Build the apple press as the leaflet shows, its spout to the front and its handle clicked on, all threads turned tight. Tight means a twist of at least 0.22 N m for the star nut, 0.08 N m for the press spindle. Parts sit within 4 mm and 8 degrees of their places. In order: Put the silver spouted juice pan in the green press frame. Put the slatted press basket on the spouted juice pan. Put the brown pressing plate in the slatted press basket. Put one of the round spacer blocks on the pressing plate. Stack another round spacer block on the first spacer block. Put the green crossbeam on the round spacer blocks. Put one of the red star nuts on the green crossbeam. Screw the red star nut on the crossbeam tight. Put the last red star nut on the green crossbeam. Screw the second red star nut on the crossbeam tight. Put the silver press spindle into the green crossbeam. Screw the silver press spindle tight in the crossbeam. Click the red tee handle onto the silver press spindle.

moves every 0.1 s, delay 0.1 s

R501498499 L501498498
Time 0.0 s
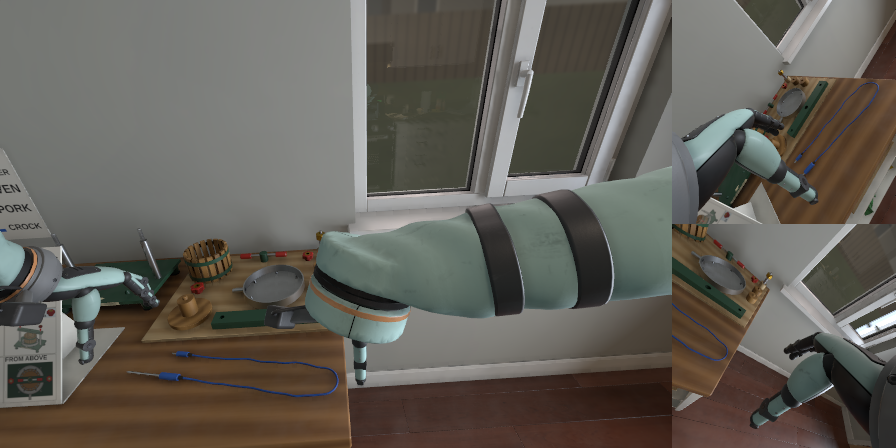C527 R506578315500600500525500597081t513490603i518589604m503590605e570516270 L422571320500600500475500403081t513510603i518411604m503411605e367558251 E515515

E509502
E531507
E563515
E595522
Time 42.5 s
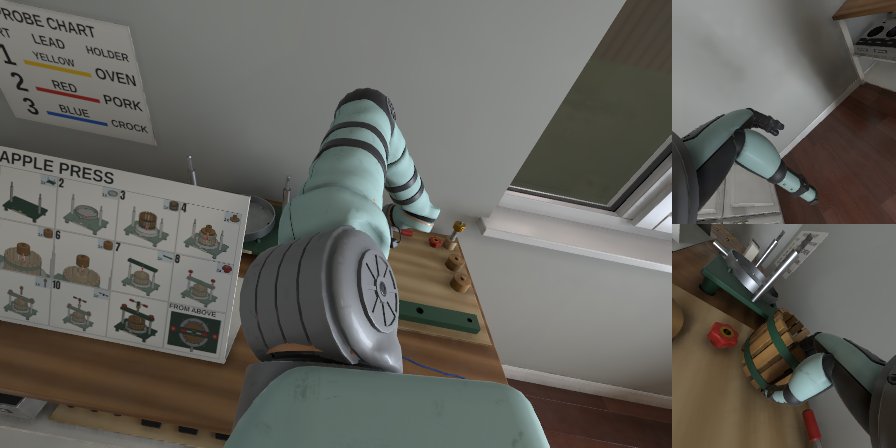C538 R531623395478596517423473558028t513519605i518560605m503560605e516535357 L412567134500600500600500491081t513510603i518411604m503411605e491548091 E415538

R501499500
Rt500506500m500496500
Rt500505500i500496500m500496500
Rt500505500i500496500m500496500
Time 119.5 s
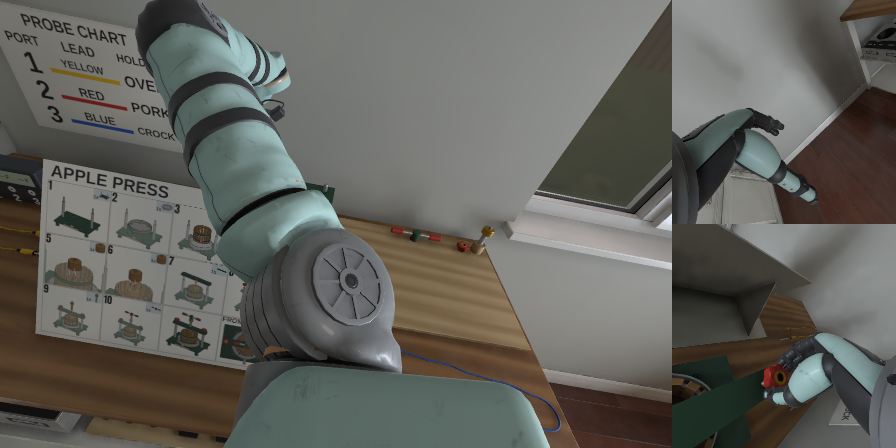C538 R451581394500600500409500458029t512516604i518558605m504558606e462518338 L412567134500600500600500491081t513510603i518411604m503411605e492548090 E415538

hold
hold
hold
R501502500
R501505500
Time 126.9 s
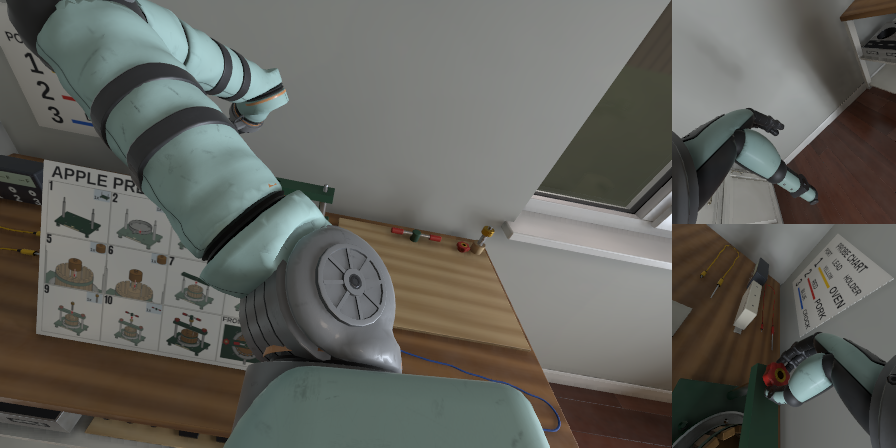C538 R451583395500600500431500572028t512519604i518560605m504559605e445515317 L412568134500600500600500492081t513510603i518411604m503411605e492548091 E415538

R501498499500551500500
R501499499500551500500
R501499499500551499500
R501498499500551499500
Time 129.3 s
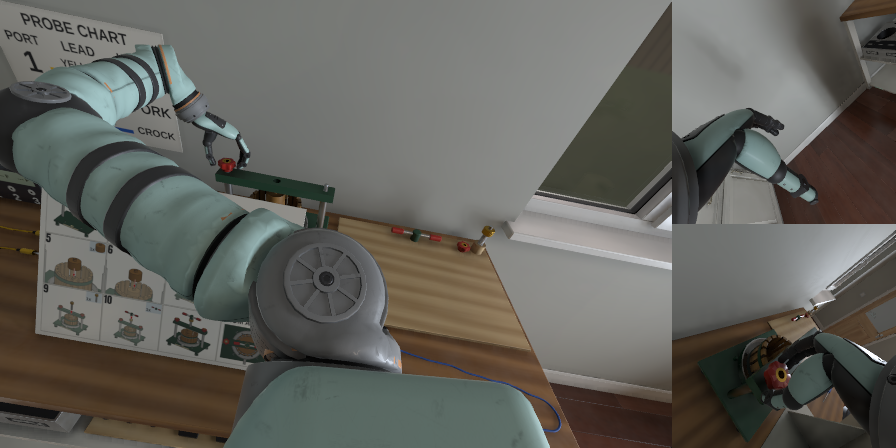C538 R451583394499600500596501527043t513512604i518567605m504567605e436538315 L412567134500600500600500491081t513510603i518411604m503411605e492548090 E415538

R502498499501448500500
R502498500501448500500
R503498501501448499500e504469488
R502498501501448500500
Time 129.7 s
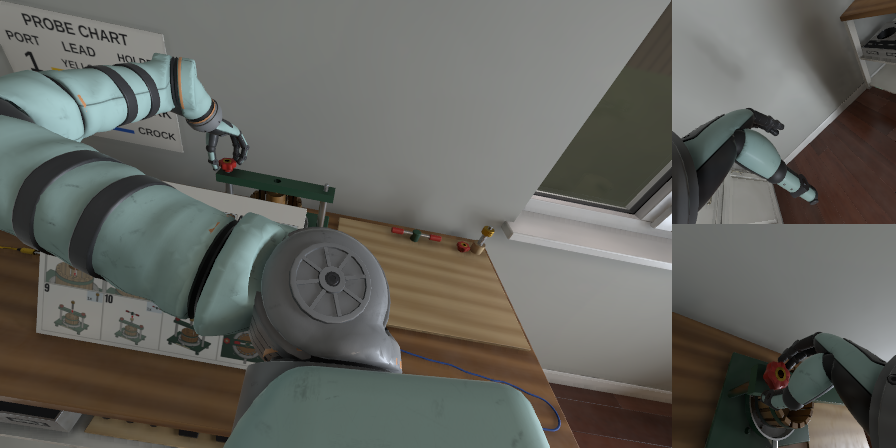C538 R451583394499600499547501588043t513512604i518567605m504567605e432535302 L412567134500600500600500492081t513510603i518411604m503411605e492548091 E415538

R502499501500449500500
R502500501500449500500
R501499501500448500500
R501499501500448501500
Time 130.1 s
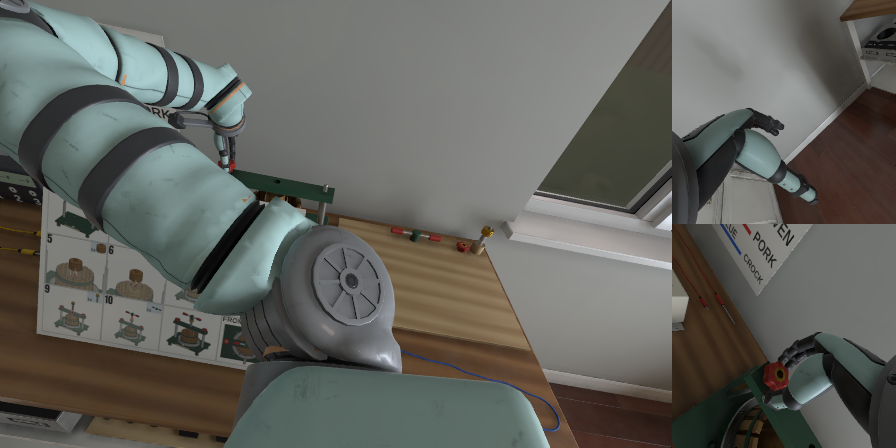C538 R451583395501600499470501595043t513512604i518567605m504567605e439517306 L412568134500600500600500491081t513510603i518411604m503411605e492548091 E415538

R501499501499448501500
R500499501499448501500
R500499501499448501500
R501498500499448501500
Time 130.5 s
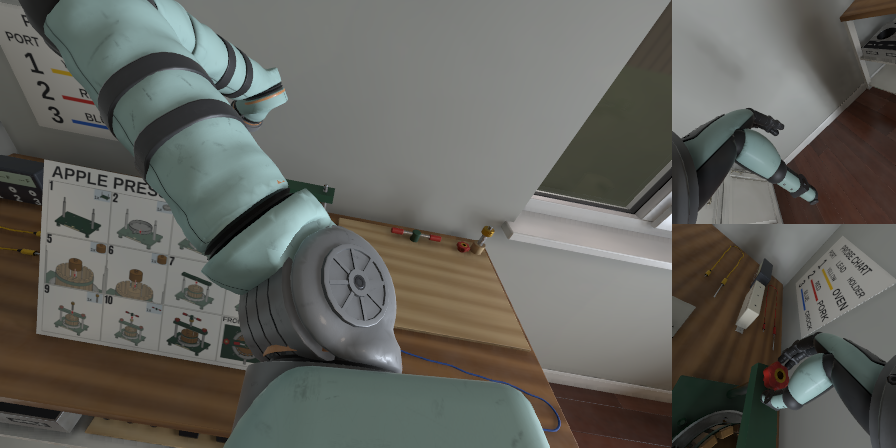C538 R451583395501600500407501536043t513512604i518567605m504567605e454510326 L412568134500600500600500491081t513510603i518411604m503411605e492548091 E415538

R501498499499448501500
R501499499499448501500
R502499500499459501500t500505500i499495500m500495500e524511525
R503498500500479501500
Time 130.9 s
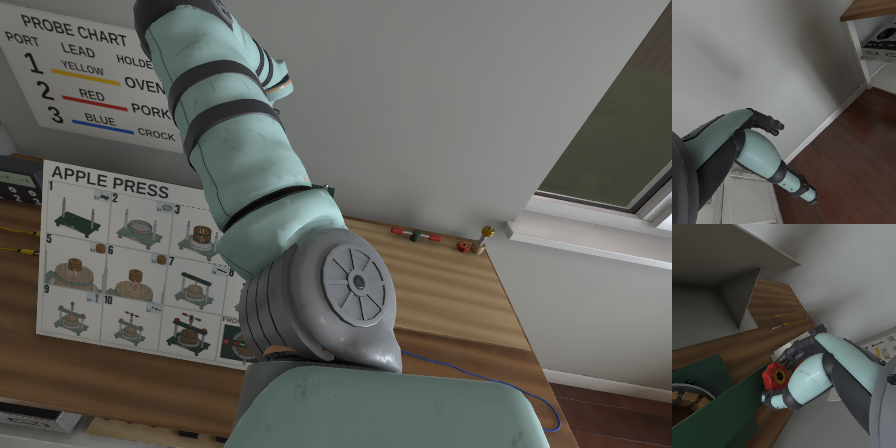C538 R451583395501600500407501464042t513512604i518566605m504567605e466514339 L412567134500600500600500491081t513510603i518411604m503411605e492548090 E415538

R502498499500493500500t500505500i500495500
Rt500504500i500495500m500495500
R501498499t499504500i500499500m500495500
Rt499500500
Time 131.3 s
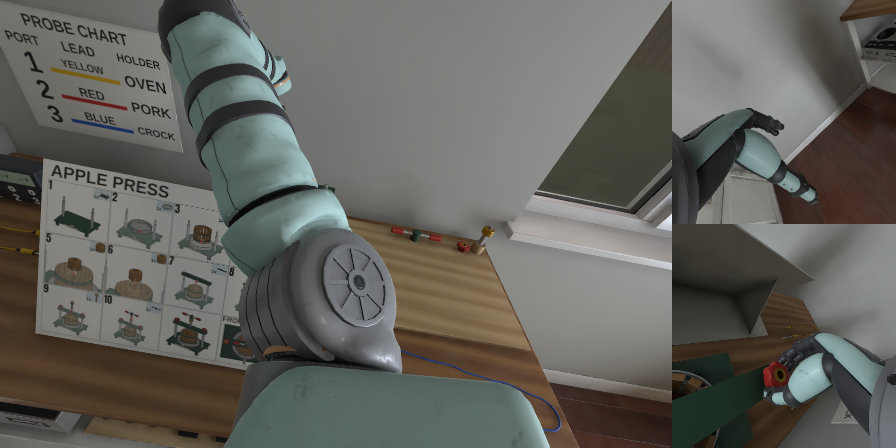C538 R451583395501600500409501458032t513517604i518562606m504560605e467515340 L412567134500600500600500491081t513510603i518411604m503411605e492548091 E415538

R501498500500512501500i500498500m500501500
R501498500500533501500t501507499i500493499m500498499
R501499499500547500500t501516497i500488498m500496499
R501498499500551500500t502521495i499486496m500493498
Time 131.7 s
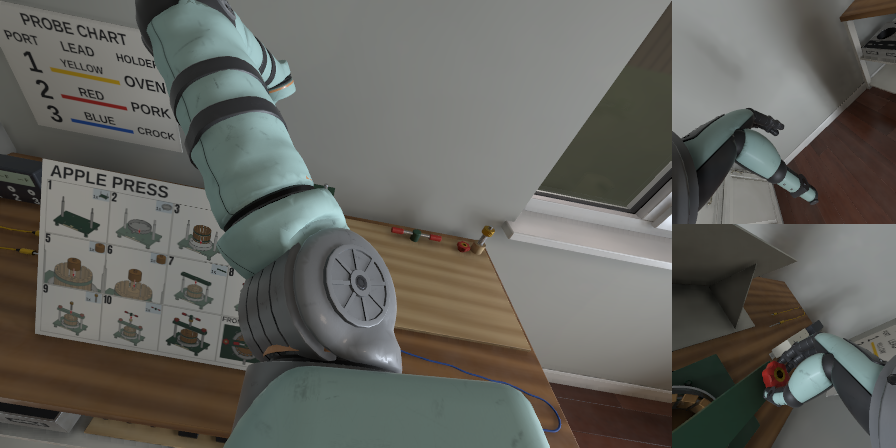C539 R451583395500600500400500491030t512517604i518561606m504560605e464512336 L412567134500600500600500491081t513510603i518411604m503411605e492548090 E415538

R501498499500551500500
R501498499500551499500t504521494i499485496m500493498e469500463
R501498499500551499500
R501498499500552500500t505521494
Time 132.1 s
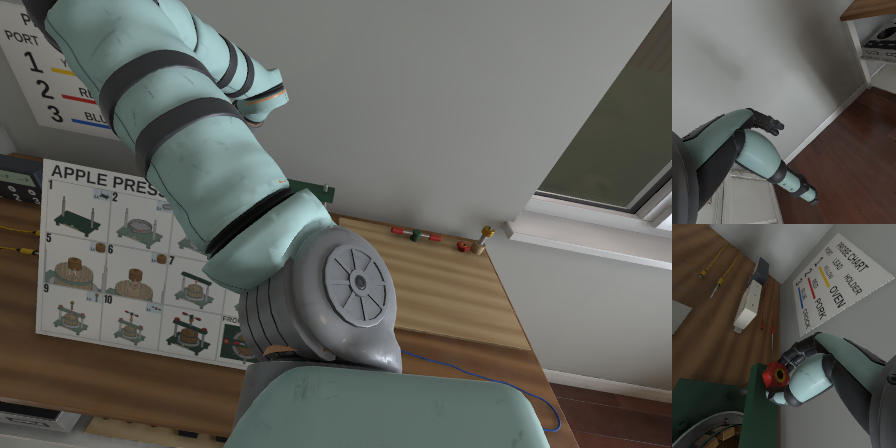C538 R451583395500600499430501572028t511519604i518560605m503558605e448511317 L412567134500600500600500492081t513510603i518411604m503411605e492548090 E415538

R501498499500552500500
R500498499500551499500
R500498499500551499500
R500499499501552499500
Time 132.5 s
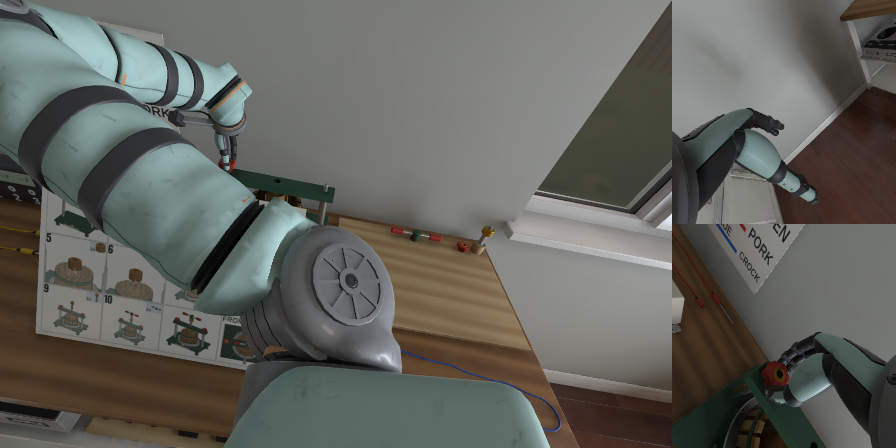C538 R452583394499600499503501600028t513519604i518560606m503558605e437521303 L412567134500600500600500492081t513510603i518411604m503411605e492548091 E415538

R499499500501552499500
R499499500500551499500
R500499500500552499500
R500499501500552499500
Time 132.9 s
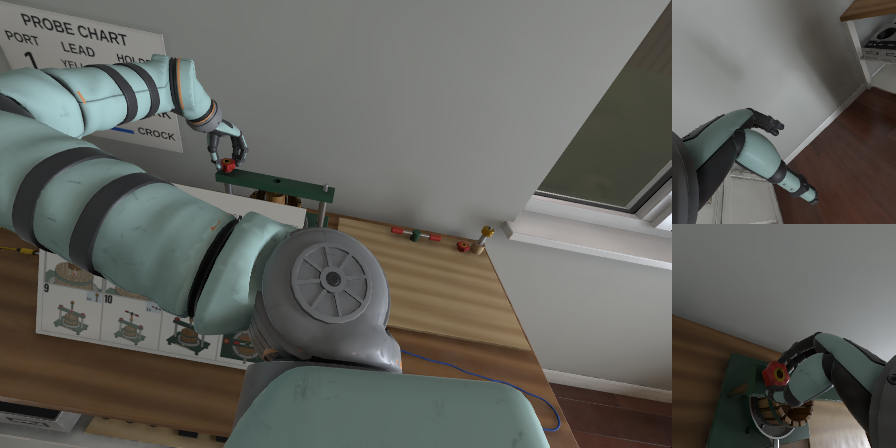C538 R451583394499600500574501568028t512519604i518560606m503559605e432537304 L412567134500600500600500491081t513510603i518411604m503411605e492548091 E415538

R500499501500552499500e512502536
R500499501500552499500
R501498501499541499500t502510498i500492498m500496499
R501498501499521500500t499500500i500499500m500499500
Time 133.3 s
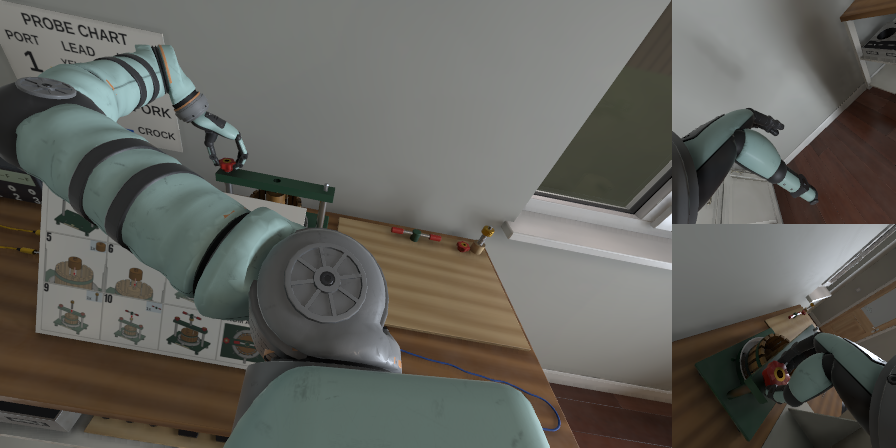C538 R451583394500600500600500501028t512519604i518560606m503559605e439536320 L412567134500600500600500491081t513510603i518411604m503411605e492548091 E415538

R501498501500507500500t500499500i500501500m500501500
Rt501499500i500502500m500502500
Rt501498500i500502500m500502500
Rt501498500i500503500m500503500
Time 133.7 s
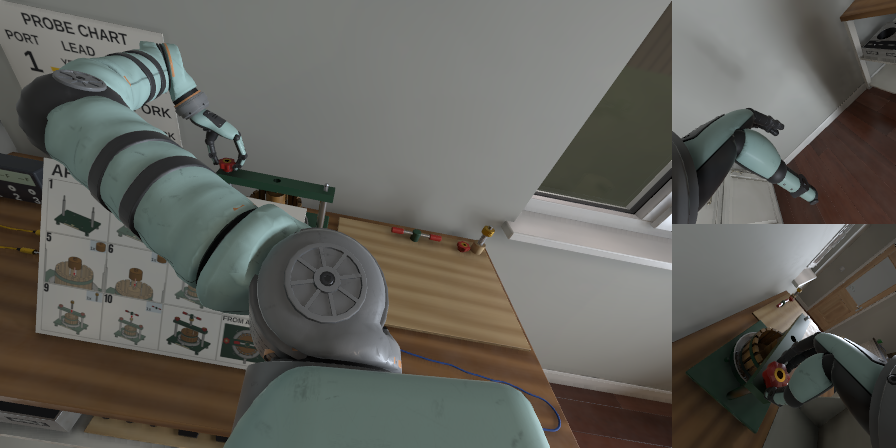C538 R451583395500600501600500495033t512517604i518563606m503561605e440536322 L412567134500600500600500491081t513510603i518411604m503411605e492548091 E415538

Rt501494500i500506500m500506500
Rt501495500i500504500
Rm501504500
Rt500499500
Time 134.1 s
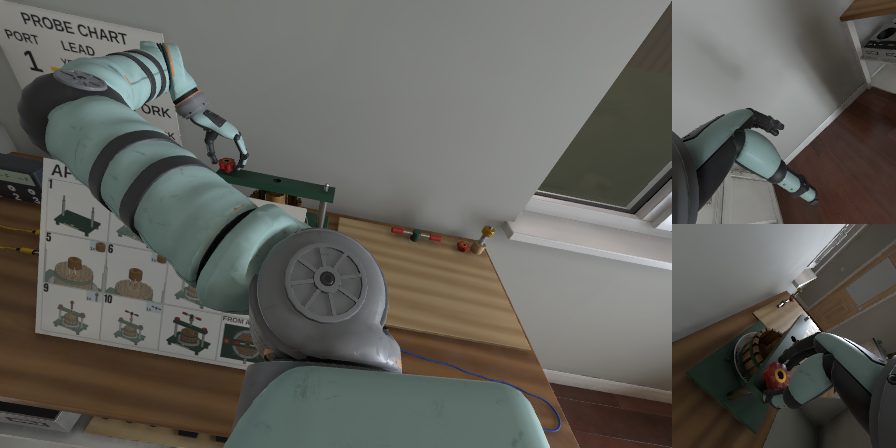C538 R451583395500600500600500495043t512512604i518567606m503567606e440536322 L412567134500600500600500491081t513510603i518411604m503411605e492548091 E415538

R501499500500489501500e495499490
R501499500499468501500
R501498499500453500500
R501498498501448500500e483504459
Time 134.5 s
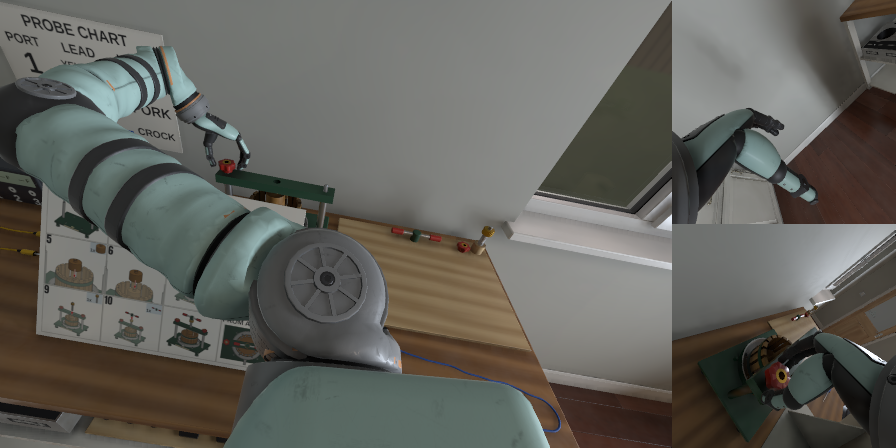C538 R451583395499600499593501536043t512511604i518567606m504567606e434538311 L412568134500600500600500491081t513510603i518411604m503411605e492548090 E415538

R501498499501448500500
R502498500501448499500
R503498500501448499500e505467489
R503499500500450500500
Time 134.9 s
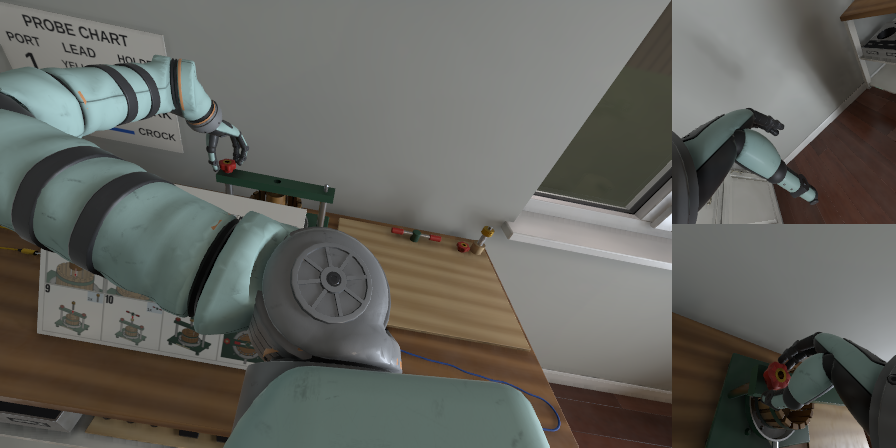C538 R451583395499600499547501588043t512511604i518567606m504567606e432534302 L412568134500600500600500492081t513510603i518411604m503411605e492548091 E415538

R502499500500451500500
R501499501500450500500
R501499501500449501500
R501499501500448501500
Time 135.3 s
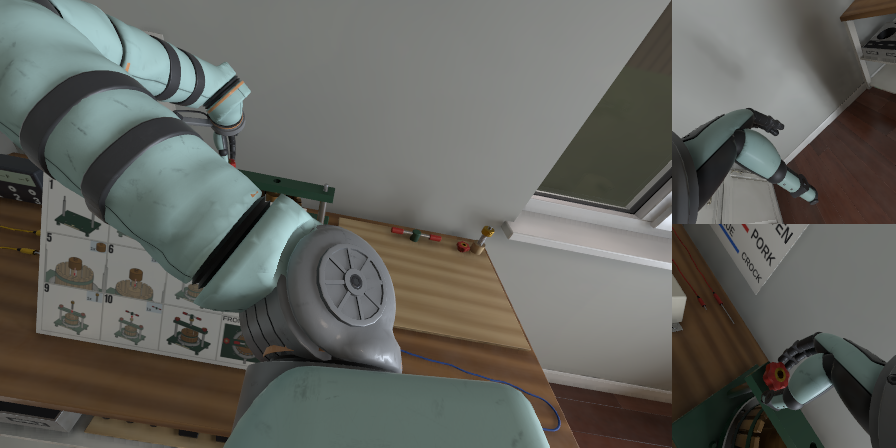C538 R451583395501600499463501593043t512511604i518567606m504567606e444511310 L412567134500600500600500491081t513510603i518411604m503411605e492548091 E415538

R501499501500447501500
R501499501500448501500
R501498501499448501500e534496539
R501498500499447501500
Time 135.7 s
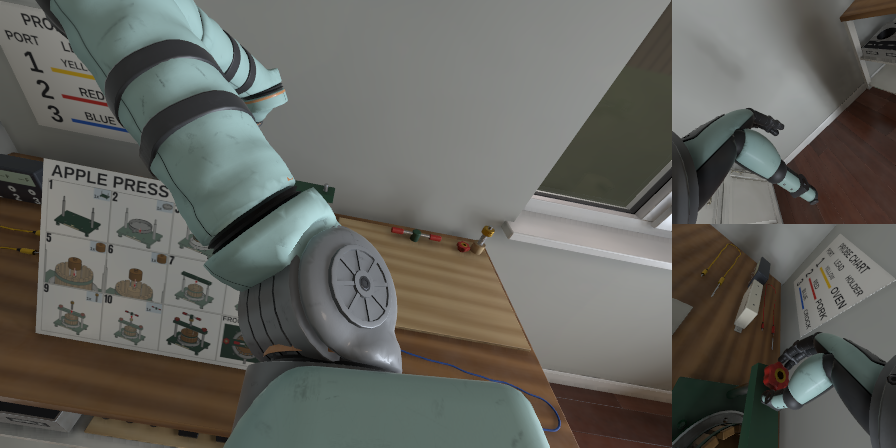C538 R451583395501600500408501538043t512511604i518567606m504567606e458507326 L412567134500600500600500491081t513510603i518411604m503411605e492548091 E415538

R501499500499448501500
R501499500499448500500
R502499500499457500500t500505500i500495500m500495500
R503499500500477500500
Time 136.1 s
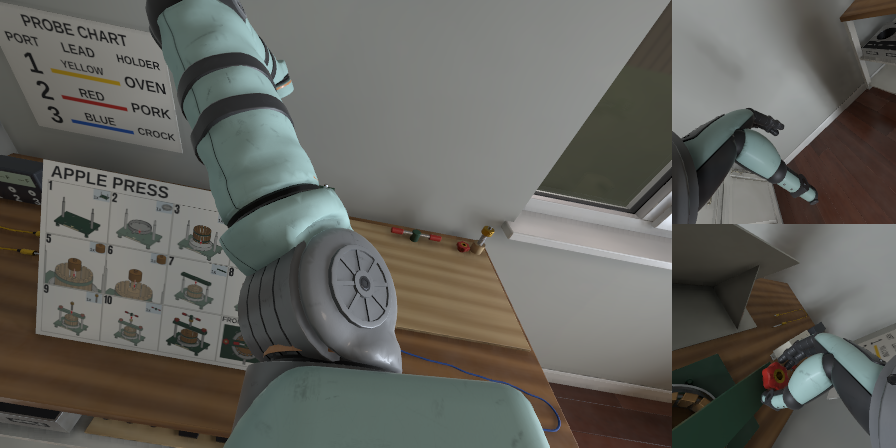C538 R451583395501600500406501465042t512512604i518567606m504567606e468512339 L412567134500600500600500491081t513510603i518411604m503411605e492548090 E415538

R502498499500492501500t500505500i500494500m500495500
Rt500504500i500493500m500494500
R501498499500500500500t500504500i500493500m500494500
Rt500499500i500499500m500494500
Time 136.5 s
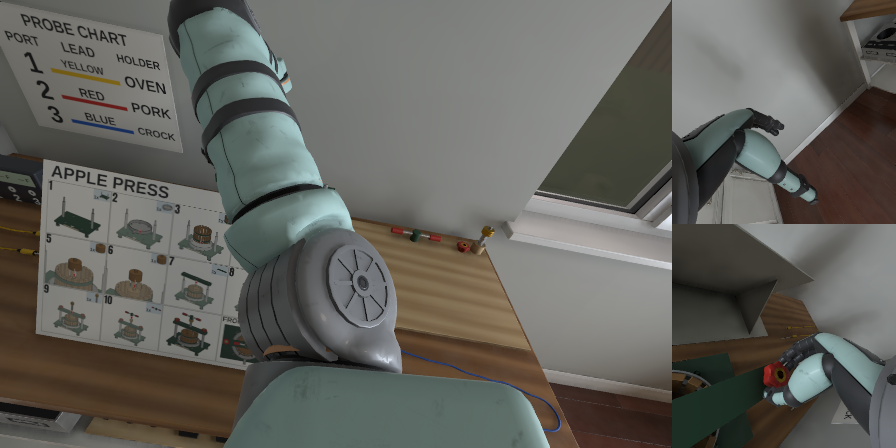C538 R451583395500600500409500458032t512516605i518561606m504560606e469513341 L412568134500600500600500491081t513510603i518411604m503411605e492548091 E415538

R501498500500510500500t501504499i500495498m500499499
R501498500500531500500t501512497i499491497m500497498
R502499500500546500500t502520495i499486496m500495497e481483474
R502498499500551500500t502521495i499486497m500494498
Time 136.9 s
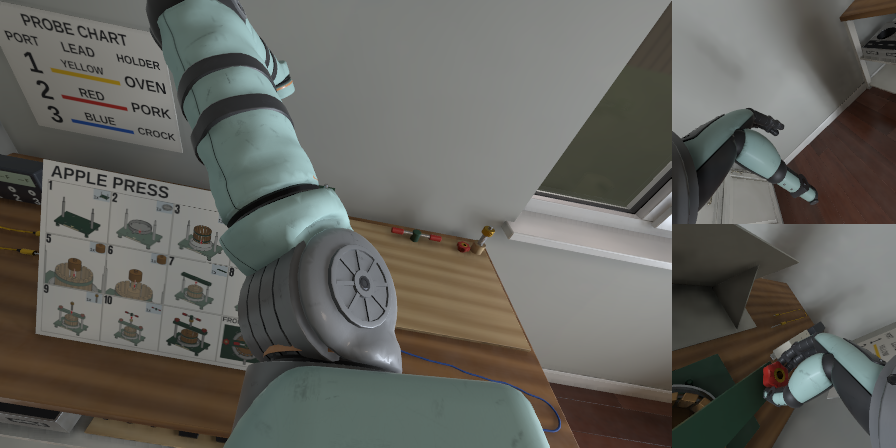C539 R451583395500600500401500489030t512517604i518560605m504559605e466511337 L412567134500600500600500491081t513510603i518411604m503411605e492548090 E415538

R502498499500551500500i499485496
R501498500501551500500
R501498499500551499500m500494498
R501498499500551499500t503520495e468510462
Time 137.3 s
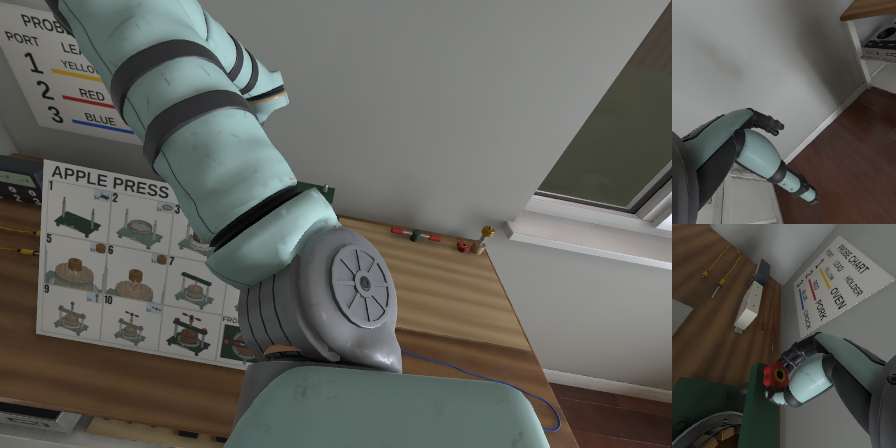C538 R451583395500600499429500570029t512518604i518560605m503559605e451508319 L412568134500600500600500492081t513510603i518411604m503411605e492548091 E415538

R501498499500552499500
R501498499500552500500
R501498499501550500500
R500498500501549499500
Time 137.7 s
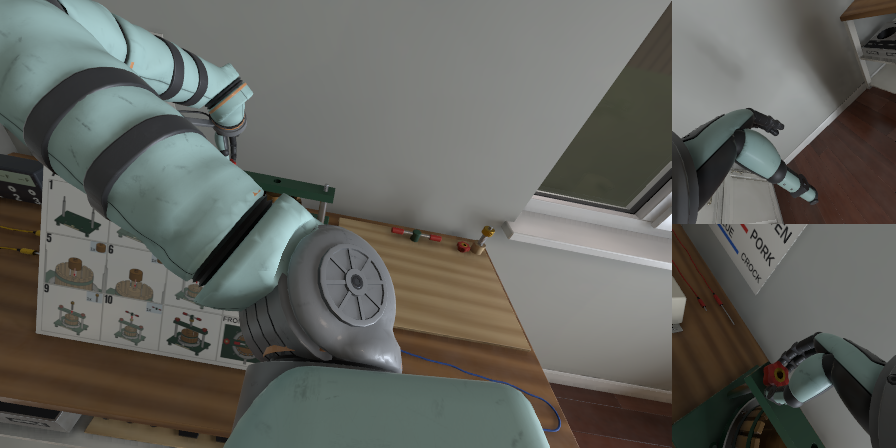C538 R452583395499600499491501600028t512518604i518560605m503559605e442513307 L412567134500600500600500492081t513510603i518411604m503411605e492548091 E415538

R500498500500550499500
R500499500500551499500
R500499500500552499500
R500499500500552499500
